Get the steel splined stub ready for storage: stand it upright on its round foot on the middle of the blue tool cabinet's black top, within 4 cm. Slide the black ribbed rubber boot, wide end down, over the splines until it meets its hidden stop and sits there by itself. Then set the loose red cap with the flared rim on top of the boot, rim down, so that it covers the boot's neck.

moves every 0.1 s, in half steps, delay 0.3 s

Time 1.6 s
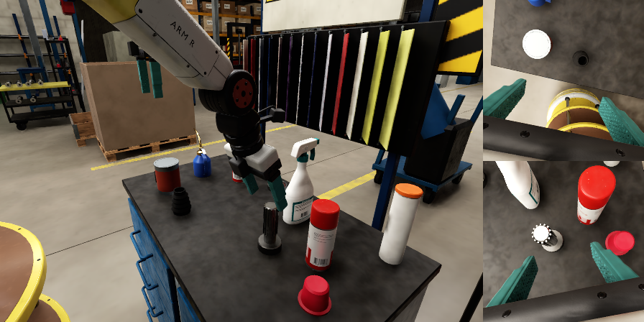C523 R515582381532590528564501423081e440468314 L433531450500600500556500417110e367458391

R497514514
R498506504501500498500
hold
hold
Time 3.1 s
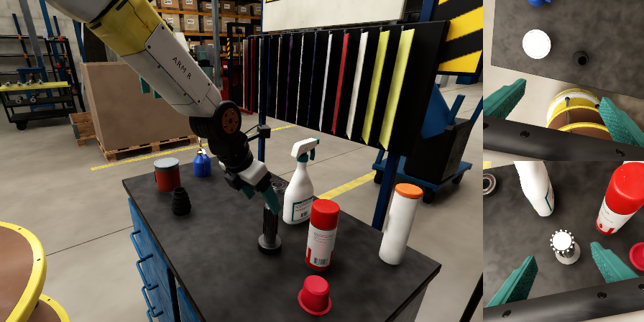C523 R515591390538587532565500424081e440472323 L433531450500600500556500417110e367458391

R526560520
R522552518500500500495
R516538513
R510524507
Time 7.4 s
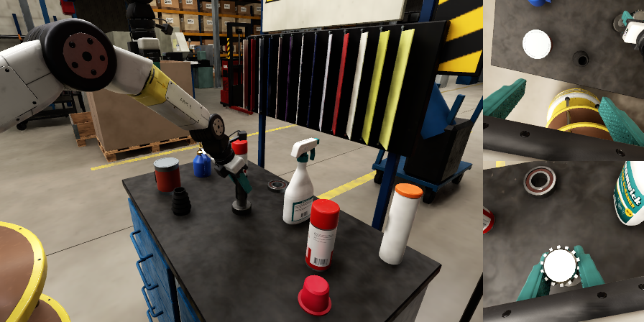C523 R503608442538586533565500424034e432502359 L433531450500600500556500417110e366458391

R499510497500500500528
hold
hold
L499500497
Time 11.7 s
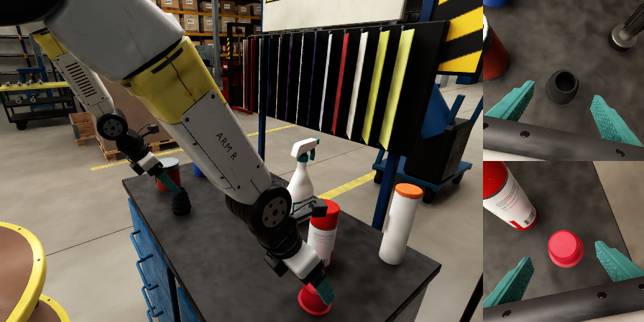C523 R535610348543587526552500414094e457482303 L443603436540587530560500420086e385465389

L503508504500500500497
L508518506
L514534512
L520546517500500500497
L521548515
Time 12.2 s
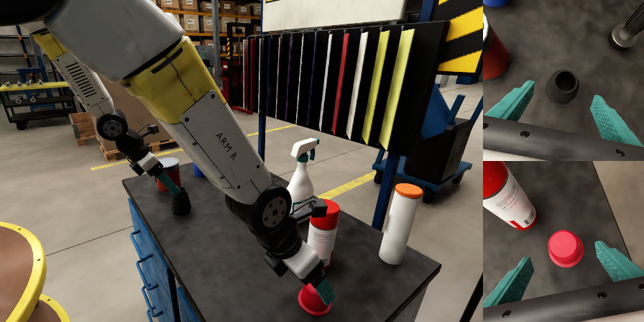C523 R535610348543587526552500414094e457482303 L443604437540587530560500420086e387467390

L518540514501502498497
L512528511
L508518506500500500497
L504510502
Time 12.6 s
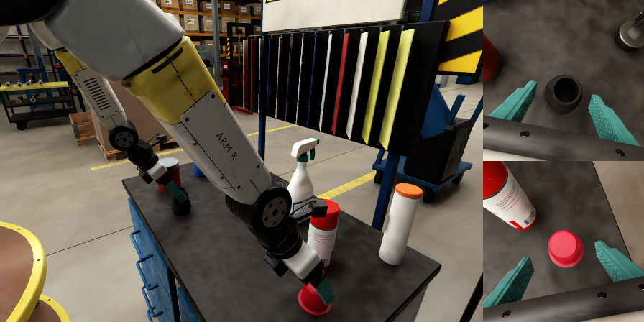C523 R535610348543587526552500414094e457482303 L448614440540587530560500420077e394476395

hold
L498498499
L498498499501500498497
L498498499
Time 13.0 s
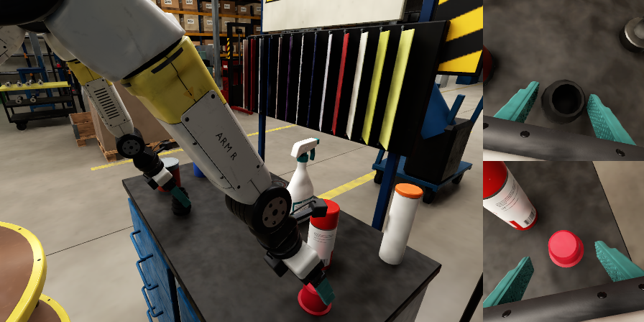C523 R535610348543587526552500414094e457482303 L450618442540587530559500420074e396478396

L498498499500500500497
L498498499
L498498499500500500497
hold
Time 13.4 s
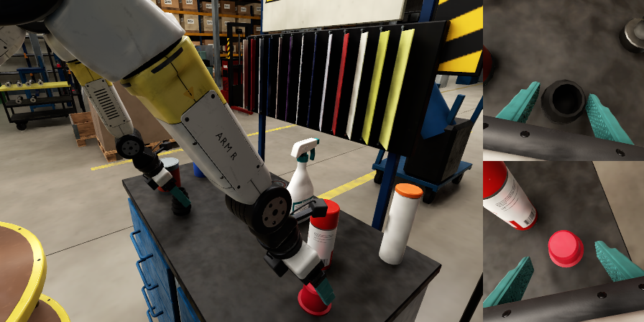C523 R535610348543587526552500414094e457482303 L450618442540586530559500420068e396478396

L498498499500500500497
hold
L498500499500500500497
hold
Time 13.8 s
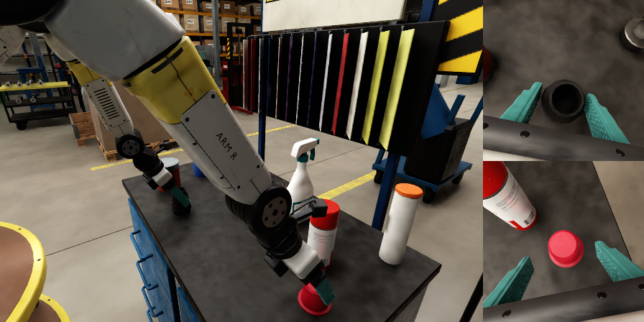C523 R535610348543587526552500414094e457482303 L450618442540587530559500420062e396478396

L498496499500500500497
L498486499
L498470499500500500497
L498450499500500500497
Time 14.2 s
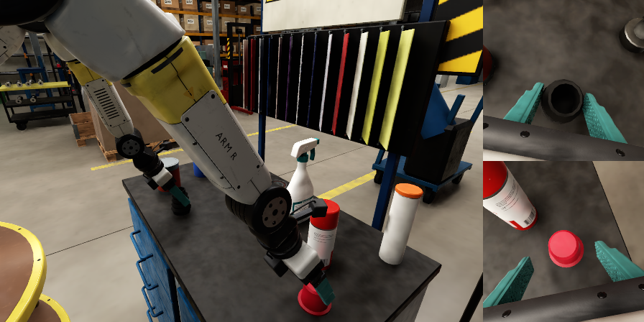C523 R535610348543587526552500414094e457482303 L450618442540587530559500420059e396478396

L498436499500500500497
L498444499500500500497
L498462499500500500497
L498482499500500500497
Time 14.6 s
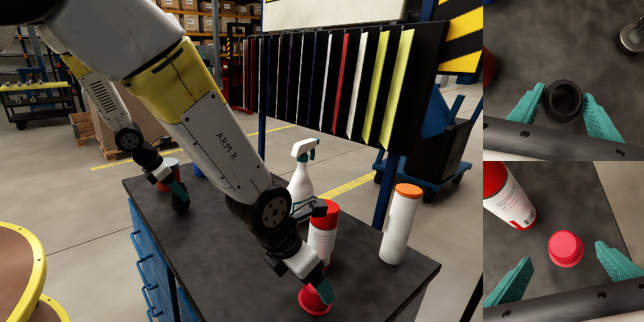C523 R535610348543587526552500414094e457482303 L450610442540587530559500420056e390471393

L500494500500500500497
L498498499500500500497
L497498501500500500497
L500498500501500498497
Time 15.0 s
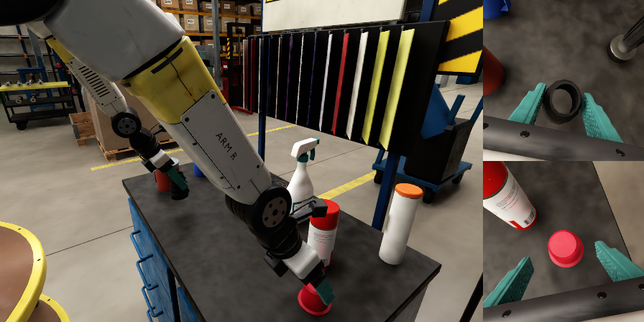C523 R535610348543587526552500414094e457482303 L450603441540587530559500420053e387468392

L509490500501500498497
L521480499500500500497
L539462498500500500497
L560446497500500500497
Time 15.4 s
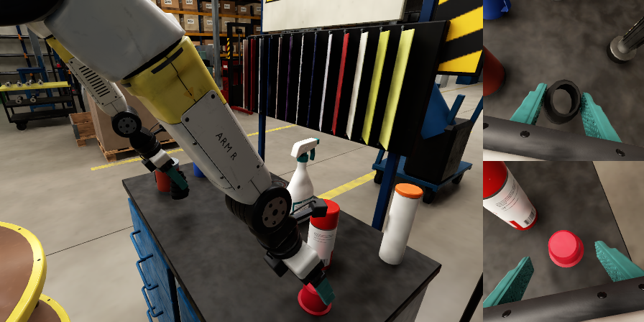C523 R535610348543587526552500414094e457482303 L450603442540586530559500420051e387468392

L570438496500500500497
L573434497500500500497
L578434497500500500497
L578438497501500498497
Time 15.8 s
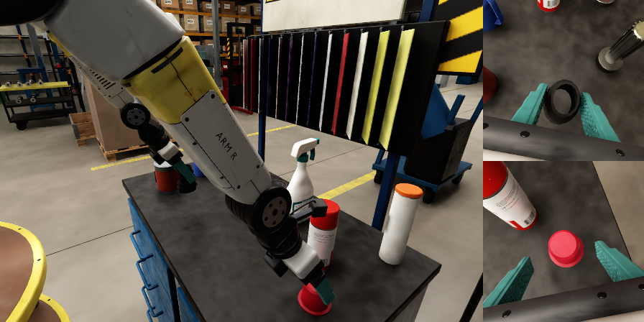C523 R535610348543587526552500414094e457482303 L461593441540587530559500420049e387466387

L582446498501500498497
L587454498500500500497
L587470498500500500497
L580486498501500498497
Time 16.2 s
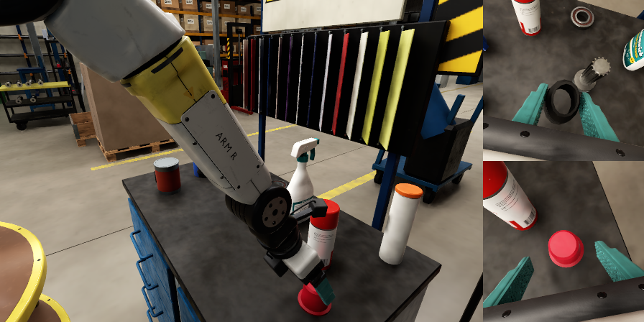C523 R535610348543587526552500414094e457482303 L479579441540586530559500420048e392467384

L560496497
L537500499501500498497
L516500499
L503498499501500498497
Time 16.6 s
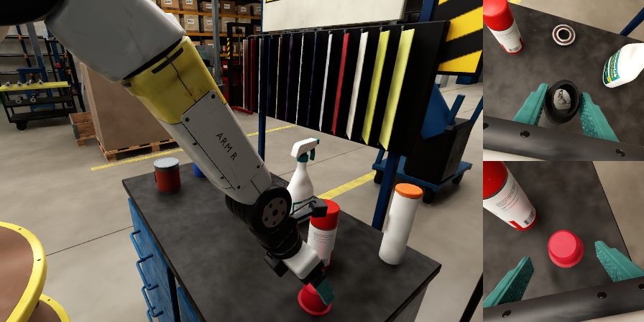C523 R535610348543587526552500414094e457482303 L498574440540587530560500420047e401475384

hold
L497498501500500500497
hold
hold
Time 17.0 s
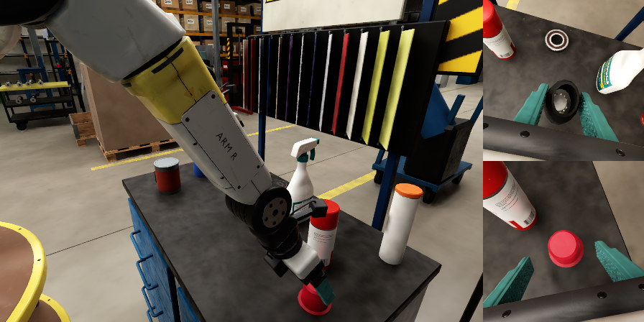C523 R535610348543587526552500414094e457482303 L501575440540586530560500420047e403476383

L498512499500500500497
L500526500
L500538500
L499544502
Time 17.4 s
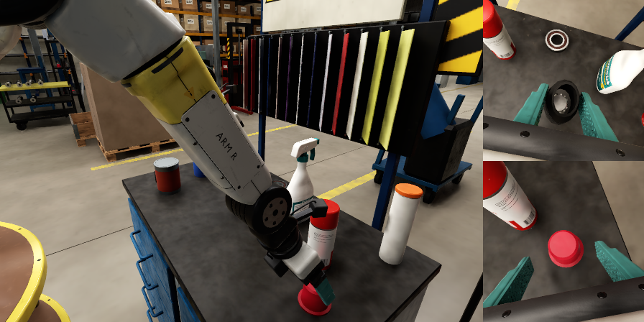C523 R535610348543587526552500414094e457482303 L501575440540587530560500420046e403477384

L497550501
L498550499
L498550499
L497548501
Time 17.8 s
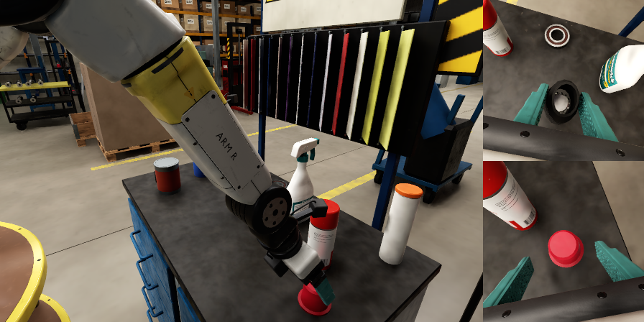C523 R535610348543587526552500414094e457482303 L502585440540587530560500420046e407482385

L496540500498500499497
L498528499
L498520499500500500497
L497516501
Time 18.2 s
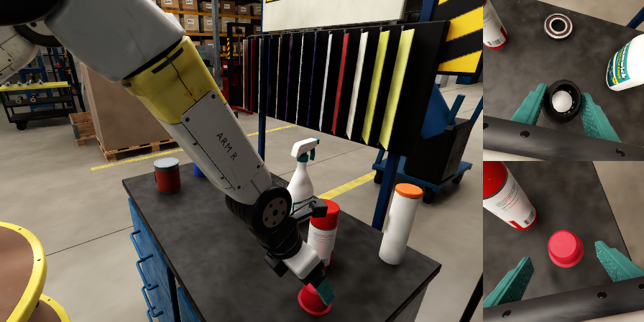C523 R535610348543587526552500414094e457482303 L502596440540587530560500420053e410487386

L497514501500500500497
hold
hold
L496506500500500500497
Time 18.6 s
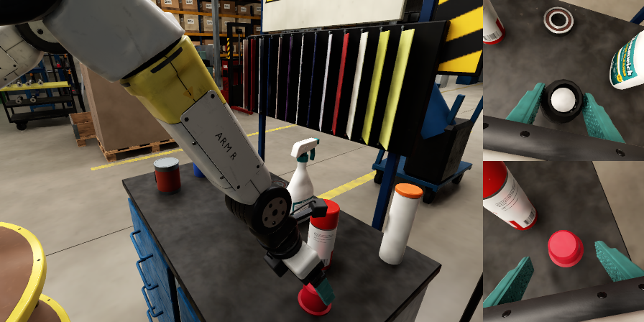C523 R535610348543587526552500414094e457482303 L502599440541586530560499420058e411488386

L496506500
hold
hold
L496506500499500502522
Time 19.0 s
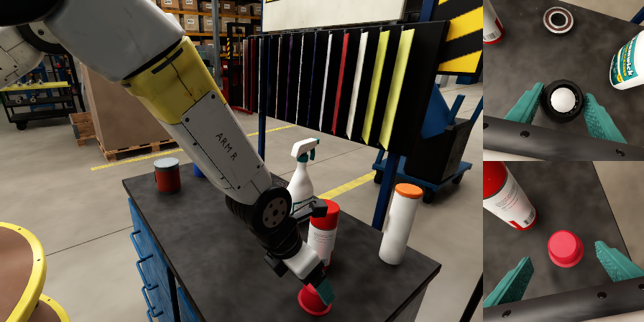C523 R535610348543587526552501414094e457482303 L502600440541586530560499420060e412488386

hold
hold
hold
L495490497
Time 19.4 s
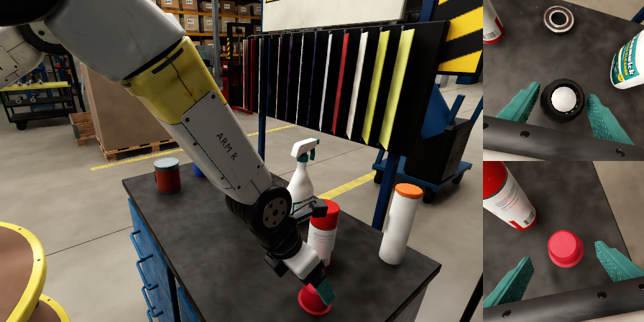C523 R535610348543587526552500414094e457482303 L502601440540587529560500420082e412489386

L490480493
L481460485500500500503
L470436480
L461428484500500500504
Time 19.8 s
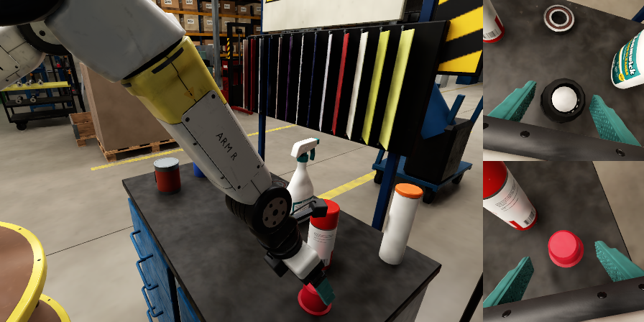C523 R535610348543587526552500414094e457482303 L501600440540587529560500420082e411487386

L455432495
L448446518
L442462547
L438476567
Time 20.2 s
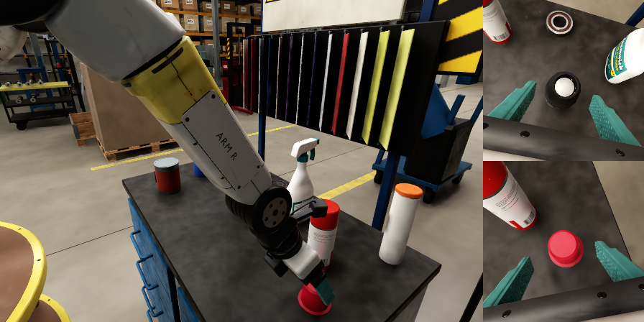C523 R535610348543587526552501414094e457482303 L495586437541586530560500420086e402475382

L435482577
R501504503 L437484578
R508518506 L439484579
R515534510498500499492 L440486577
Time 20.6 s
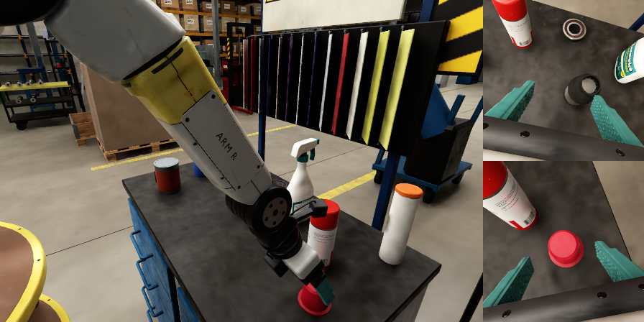C523 R535610348543587526552501414094e457482303 L482579448540587530560500420086e390470391

R522548514 L442486573
R522548514501500498486 L452490558
R518538509 L468492540
R511522506 L483494520
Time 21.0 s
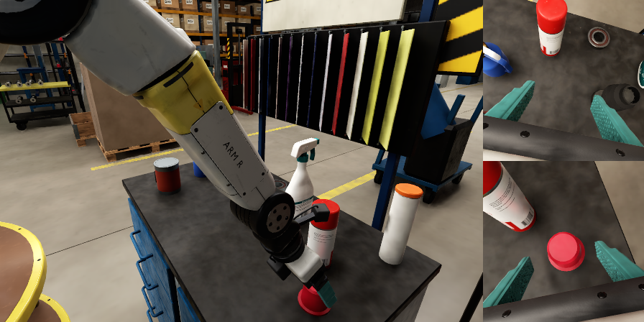C523 R538616350543587526552500414094e462489306 L469576466540587529560500420086e380470401

L490498506
hold
R498498499 L498498499
R498498499500500500460
